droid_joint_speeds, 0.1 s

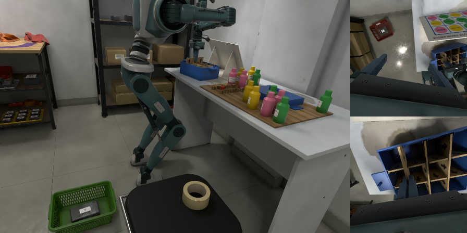R joints 91 0 -103 98 -91 76 82, 340 83 855, 0 1 -100, 28 -96 -1, 3. L joints 136 51 -124 83 -64 96 10, 482 351 1108, 1 0 -100, -26 -97 0, 110. Torso joints 354. Base. Camera -321 -1284 1119, 33 84 -43, 94 -34 7

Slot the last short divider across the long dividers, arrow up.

[-0.18, -0.04, -0.16, -0.10, -0.17, -0.14, -0.01, 1.00, 0.00, 0.00, 0.00, 0.00, 0.00, 0.00, 0.00, 0.00, 0.000, 0.000, 0.000, 0.00]
